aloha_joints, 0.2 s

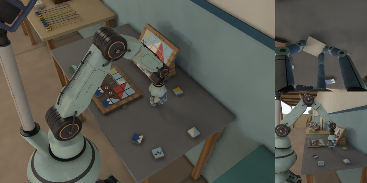R joints 18 28 105 4 39 102, 449 -158 49, 1 -1 -100, -55 -84 0, 37, tips 0 -53 147, 11 7 146, -11 7 147. Torso joints 270. Base. Camera -298 -577 1074, 54 40 -74, 60 -80 1
[0.322, 0.497, 1.824, 0.062, 0.677, 1.783, 0.26, 0.000, -0.053, 0.147, 0.011, 0.007, 0.146, -0.011, 0.007, 0.147, 0.270, 0.000, 0.000, 0.000]

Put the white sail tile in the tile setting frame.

[0.254, 0.446, 1.856, 0.013, 0.703, 1.861, 0.16, 0.000, -0.045, 0.146, 0.008, 0.003, 0.145, -0.008, 0.003, 0.145, 0.270, 0.000, 0.000, 0.000]
